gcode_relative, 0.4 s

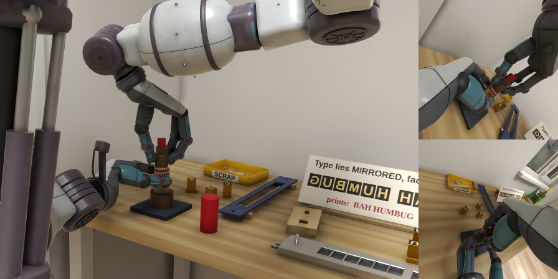R 518 179 129, 1 0 -100, 68 -73 1, 17, tips 17 35 152, 33 69 153, 8 75 155. L 508 182 77, 83 -54 -17, -54 -84 1, 26, tips 21 -34 152, 32 -80 155, 5 -82 155. Base. Camera -330 -309 366, 90 40 -20, 41 -91 5

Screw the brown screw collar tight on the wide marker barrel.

T1 G91 G1 X0.0 Y0.0 Z0.0 A0.1 B0.1 C2.6 S2.8
T1 M100 (thumb) -2.7 -7.5 4.2
T1 M100 (index) 0.8 3.0 1.5
T1 M100 (middle) 0.2 4.1 2.9
T2 G91 G1 X0.0 Y0.0 Z0.0 A0.0 B0.0 C0.0 S11.5
T2 M100 (thumb) 1.1 8.0 4.3
T2 M100 (index) 0.0 -6.0 3.1
T2 M100 (middle) -0.5 -1.9 1.5
